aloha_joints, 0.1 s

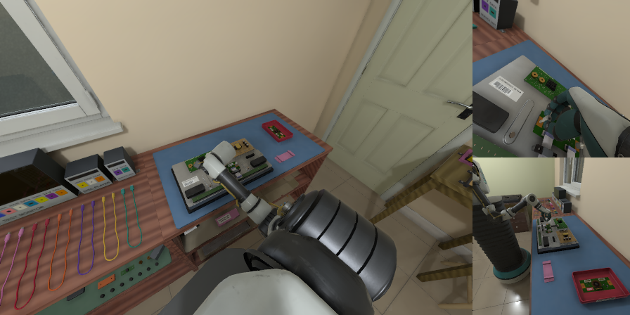R joints 8 18 107 7 -79 19, 479 -342 107, 0 0 -100, 97 -26 0, 5, tips 15 36 124, 24 57 125, 6 55 125, -10 42 56, -22 42 51. Torso joints 409. Base. Head -46 46. Camera 51 -62 713, 48 -50 -72, -72 -70 0
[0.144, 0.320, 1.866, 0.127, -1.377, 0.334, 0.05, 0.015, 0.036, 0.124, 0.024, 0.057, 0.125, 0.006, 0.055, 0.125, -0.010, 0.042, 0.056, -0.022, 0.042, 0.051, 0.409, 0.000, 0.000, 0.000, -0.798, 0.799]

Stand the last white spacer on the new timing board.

[0.142, 0.322, 1.848, 0.129, -1.356, 0.333, 0.00, 0.016, 0.047, 0.121, 0.023, 0.052, 0.123, 0.006, 0.050, 0.123, -0.010, 0.041, 0.057, -0.021, 0.041, 0.051, 0.409, 0.000, 0.000, 0.000, -0.797, 0.799]
